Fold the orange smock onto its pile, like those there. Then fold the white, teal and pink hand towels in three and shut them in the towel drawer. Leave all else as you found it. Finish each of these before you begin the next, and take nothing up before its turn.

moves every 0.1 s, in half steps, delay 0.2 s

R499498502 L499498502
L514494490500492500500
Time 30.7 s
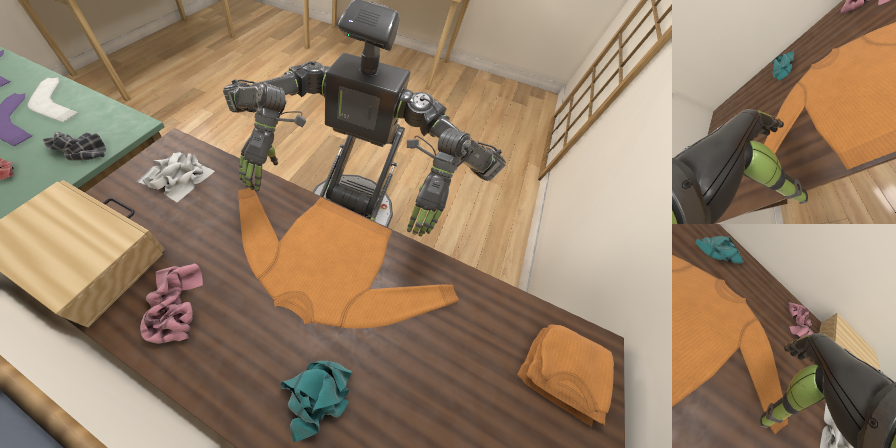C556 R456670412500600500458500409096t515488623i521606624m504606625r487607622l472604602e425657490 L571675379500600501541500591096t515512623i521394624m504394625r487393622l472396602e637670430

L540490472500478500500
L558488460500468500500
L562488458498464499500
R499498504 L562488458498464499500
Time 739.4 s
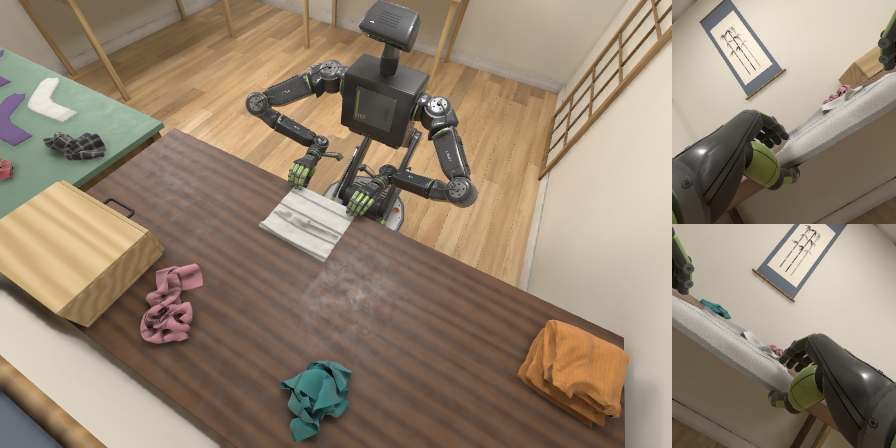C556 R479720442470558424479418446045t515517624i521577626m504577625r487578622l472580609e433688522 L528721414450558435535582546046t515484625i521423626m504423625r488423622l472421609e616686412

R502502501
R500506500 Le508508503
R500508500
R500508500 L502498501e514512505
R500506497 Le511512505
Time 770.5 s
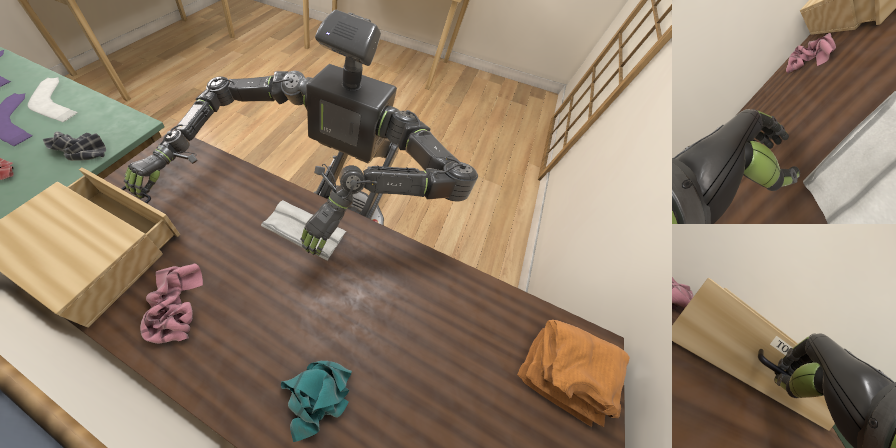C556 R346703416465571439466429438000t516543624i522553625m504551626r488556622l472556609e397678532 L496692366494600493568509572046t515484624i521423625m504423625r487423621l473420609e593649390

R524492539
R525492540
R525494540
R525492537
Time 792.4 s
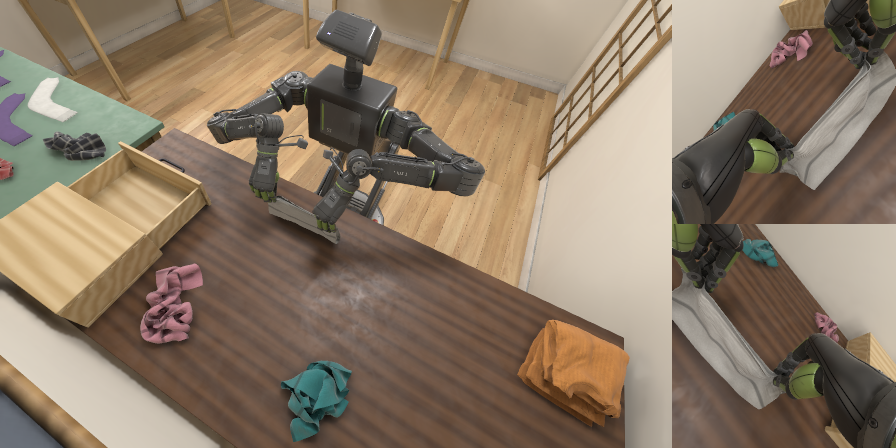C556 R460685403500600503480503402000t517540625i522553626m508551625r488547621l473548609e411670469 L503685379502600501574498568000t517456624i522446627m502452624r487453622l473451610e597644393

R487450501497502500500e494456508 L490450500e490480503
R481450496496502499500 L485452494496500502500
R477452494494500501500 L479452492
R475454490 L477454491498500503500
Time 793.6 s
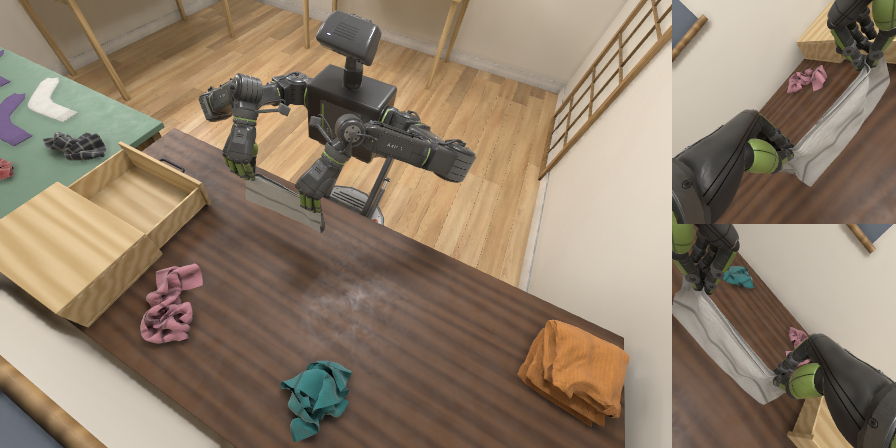C556 R448657398499600495480495402000t517540625i522553626m508551625r488547621l473548609e411654471 L491657374496600496573505568000t517456624i522446627m502452624r487453622l473451610e584633393

R456476479496500502500 L456476479498500503500e459484503
R458476480496500502500 L461478479498500503500
R474484489 L475484487
hold
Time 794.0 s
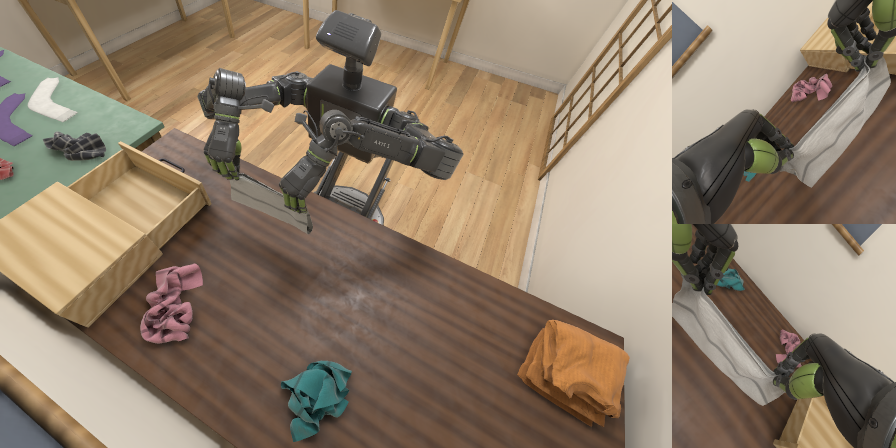C556 R438652394498600493480493402000t517540625i522553626m508551625r488547621l473548609e411651472 L481652369495600495573507568000t517456624i522446627m502452624r487453622l473451610e575630393

hold
L503498502499500502500
L502498501
R499498502
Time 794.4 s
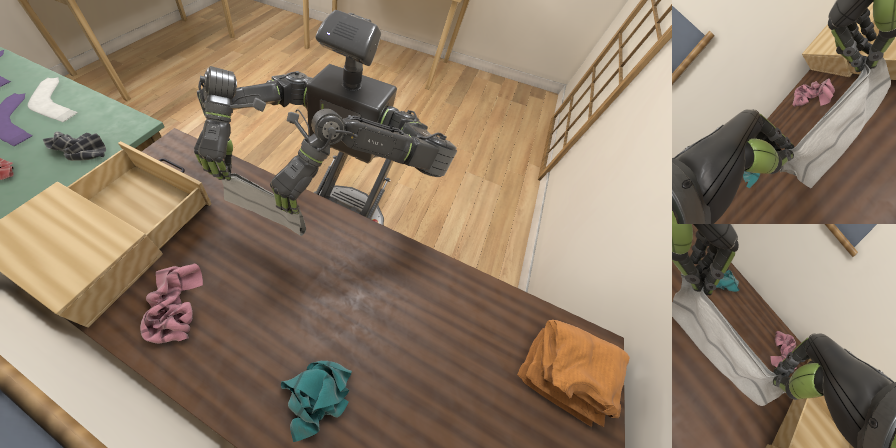C556 R435650392498600492480492402000t517540625i522553626m508551625r488547621l473548609e411650472 L478650367494600494573508567000t517456624i522447627m502452624r487453622l473451610e572629393

hold
hold
hold
hold
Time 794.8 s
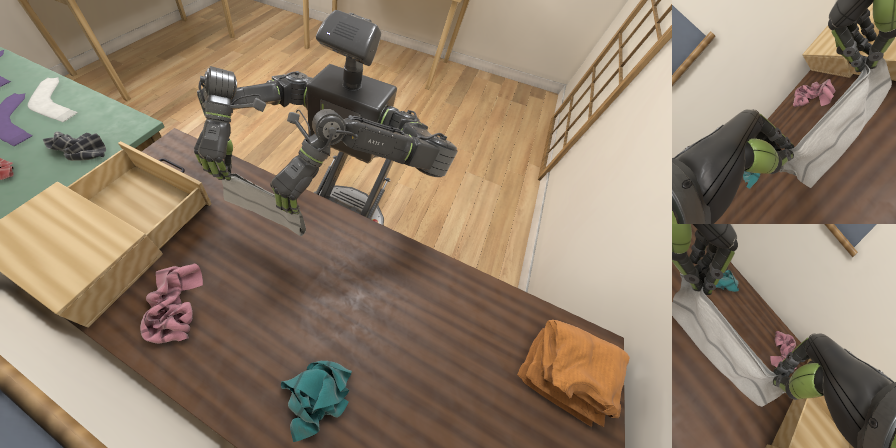C556 R435650392498600492480492402000t517540625i522553626m508551625r488547621l473548609e411650472 L478650367494600494573509567000t517456624i522446627m502452624r487453622l473451610e572629393

hold
hold
hold
hold
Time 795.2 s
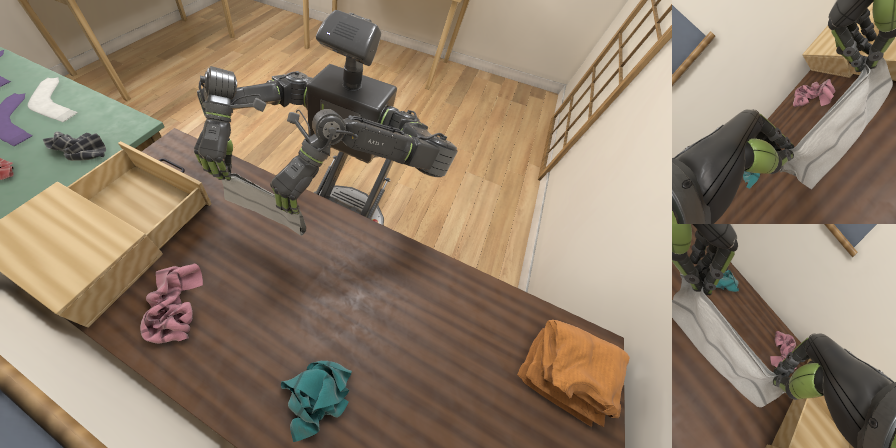C556 R435650392498600492480492402000t517540625i522553626m508551625r488547621l473548609e411650472 L478650367494600494573509567000t517456624i522446627m502452624r487453622l473451610e572629393

B500498500
B500493500
B501485500
B501476500
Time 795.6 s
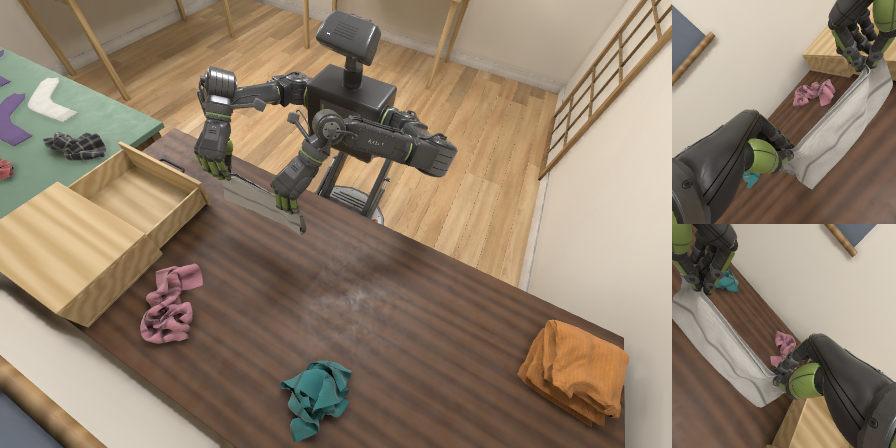C556 R435650392498600492480492402000t517540625i522553626m508551625r488547621l473548609e411650472 L478650367493600494573509567000t517456624i522446627m502452624r487453622l473451610e571629393

B501467500
B501459500
B502453500
B502447501
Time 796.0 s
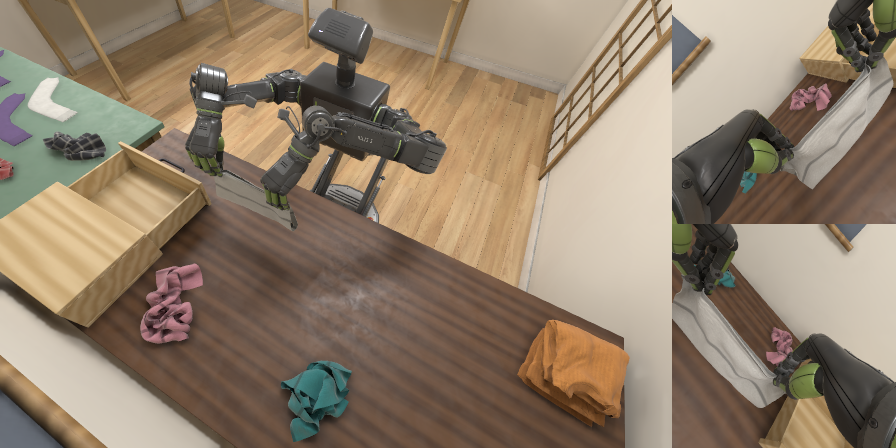C556 R424650397498600492480492402000t517540625i522553626m508551625r488547621l473548609e398651479 L468651372493600494573509567000t517456624i522446627m502452624r487453622l473451610e558629400

B502442501
B502438500
B503435500
B503432501
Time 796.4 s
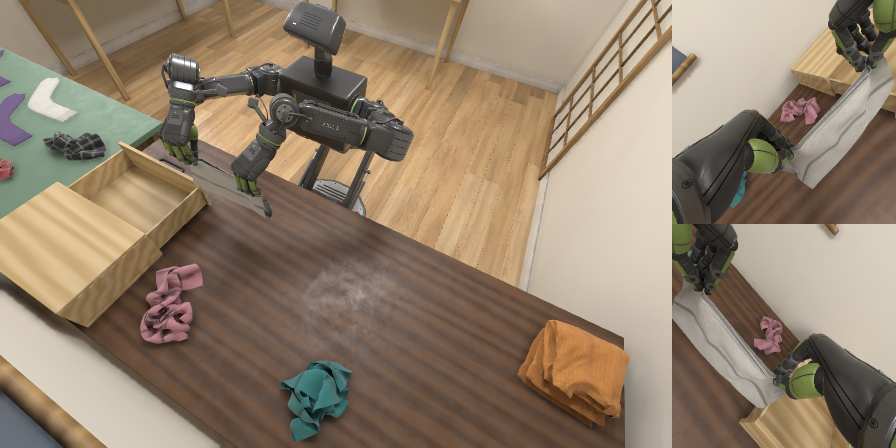C556 R407650406498600492480492402000t517540625i522553626m508551625r488547621l473548609e382650486 L450650382493600494573509568000t517456624i522446627m502452624r487453622l473451610e543629408

B503432501
B502432500
B502434500
B502436500
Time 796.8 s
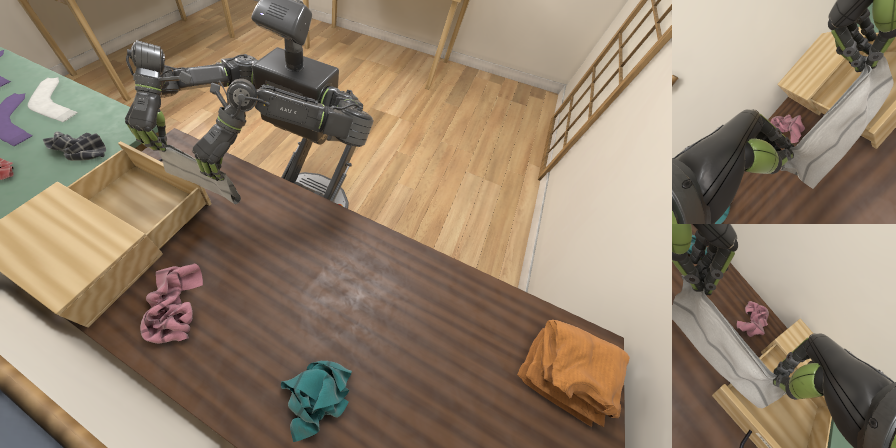C556 R377650421498600492480492402000t517540625i522553626m508551625r488547621l473548609e350650503 L420650397494600494573509568000t517456624i522446627m502452624r487453622l473451610e511629425

B503440500
B503444500
B502451501
B501457501
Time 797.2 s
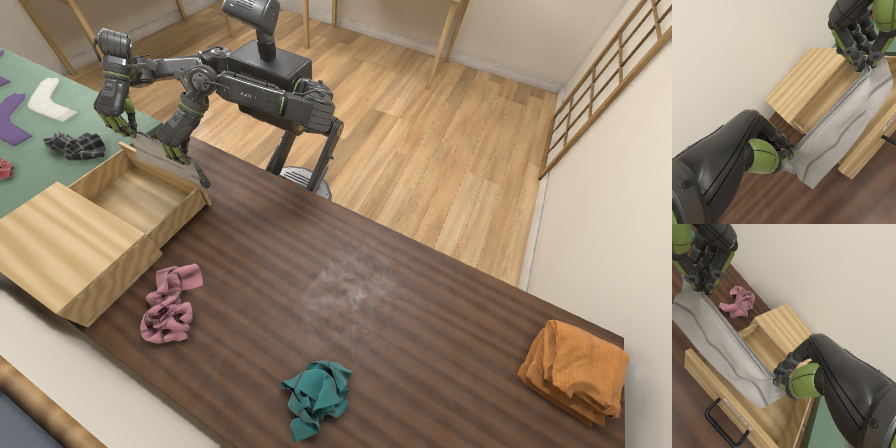C556 R356650432498600492480492402000t517540625i522553626m508551625r488547621l473548609e331650512 L399650408494600494573509568000t517456624i522446627m502452624r487453622l473451610e493629434

B501464500
B501471500
B501480500
B501489500
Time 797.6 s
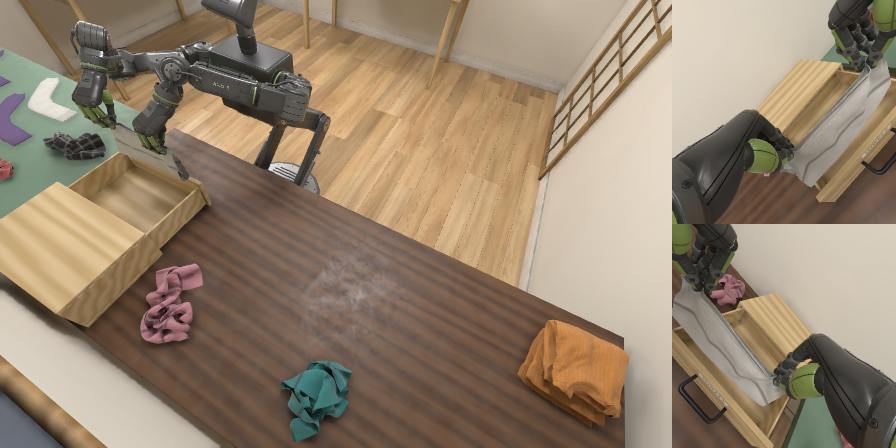C556 R338650441498600492480492402000t517540625i522553626m508551625r488547621l473548609e314650520 L382650417494600494573509568000t517456624i522446627m502452624r487453622l473451610e476629443

hold
hold
hold
hold
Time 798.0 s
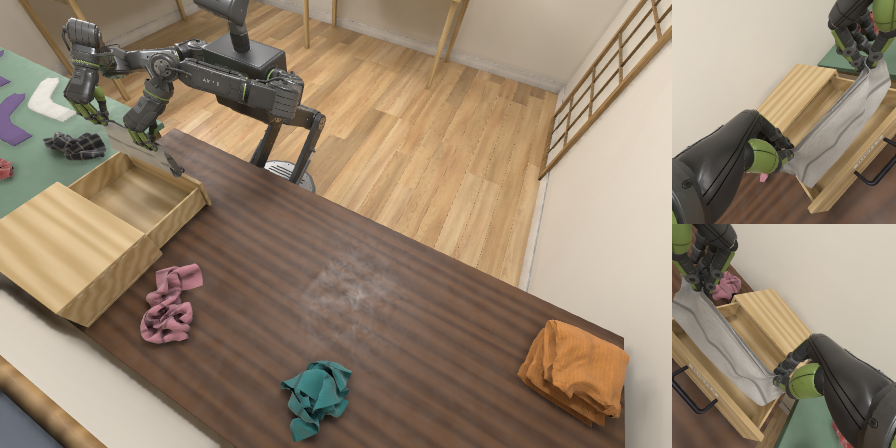C556 R333650443498600492480492402000t517540625i522553626m508551625r488547621l473548609e309650523 L376650419494600494573509568000t517456624i522446627m502452624r487453622l473451610e471629445

hold
hold
hold
hold
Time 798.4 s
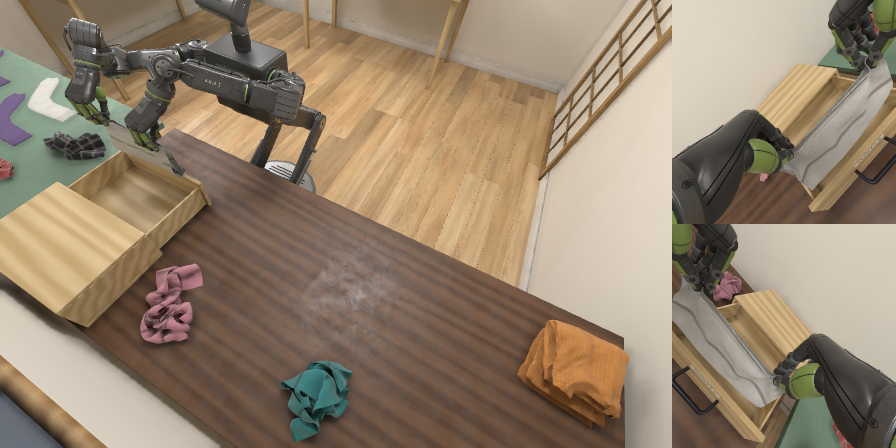C556 R334650443498600492480492402000t517540625i522553626m508551625r488547621l473548609e309650523 L377650419494600494573509568000t517456624i522446627m502452624r487453622l473451610e470629445

hold
hold
R496510499 L496510499
R491520499 L490522497
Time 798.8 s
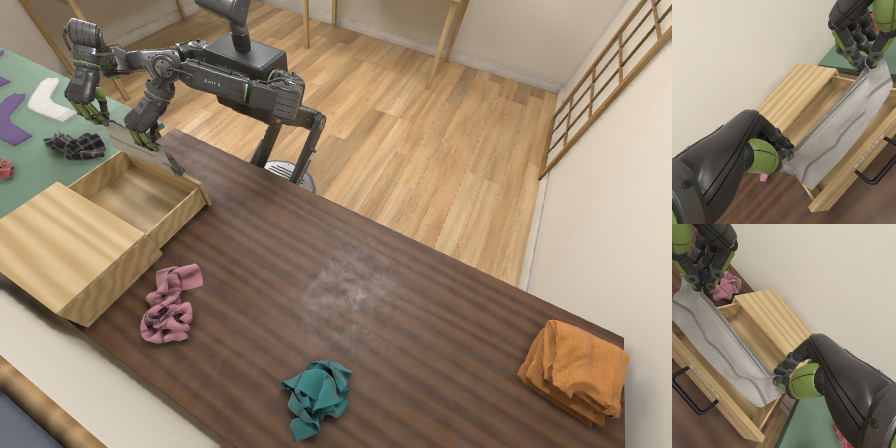C556 R334650443498600492480492402000t517540625i522553626m508551625r488547621l473548609e309650523 L377650419494600494573509568000t517456624i522446627m502452624r487453622l473451610e470629445

R488526496 L488526496
R488526496498500499500 L488526496
R490526497 L490526497500502500500
R493526500 L491528499
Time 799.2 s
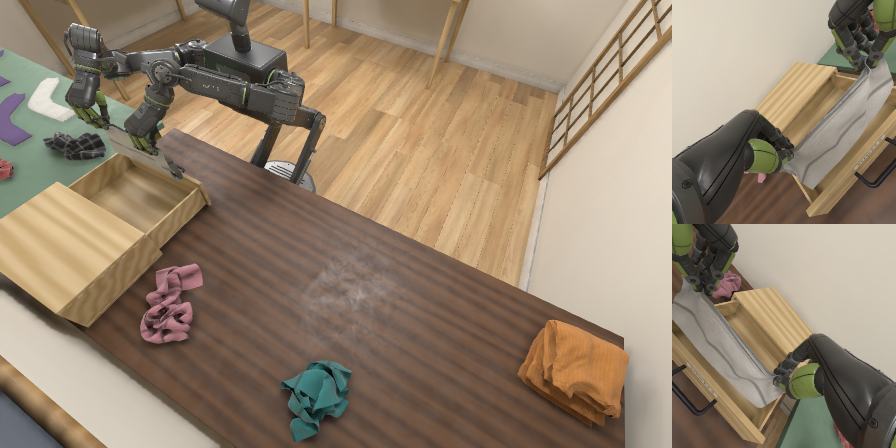C556 R331655442498600492480492402000t517540625i522553626m508551625r488547621l473548609e308654524 L375655418494600494573509568000t517456624i522446627m502452624r487453622l473451610e469632444

R497528500 L494528501
R499530502 L499532502
R500534503 L500534503
R500534503 L502532504
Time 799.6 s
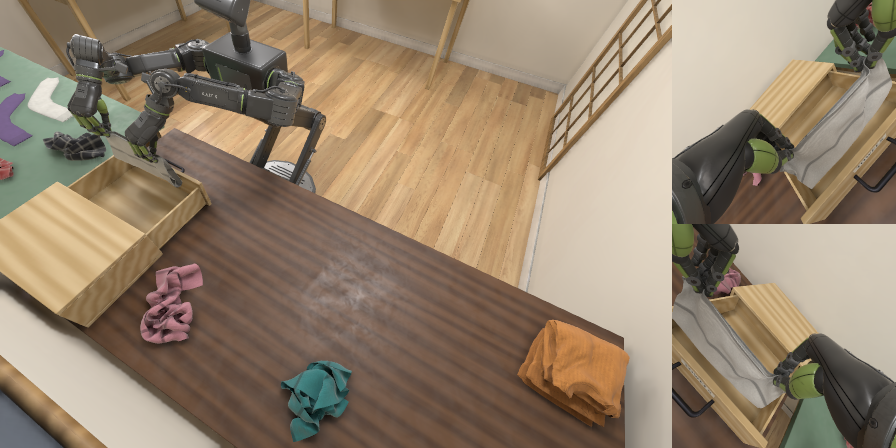C556 R330661442498600492480491402000t517540625i522553626m508551625r488547621l473548609e306659526 L373662417494600494574509567000t517456624i522446627m502452624r487453622l473451610e468635443

R502534504503500500500 L502534504501500498500e505510496
R502534504 L503534502
R502534504 L503534502
R502536504 L503534502
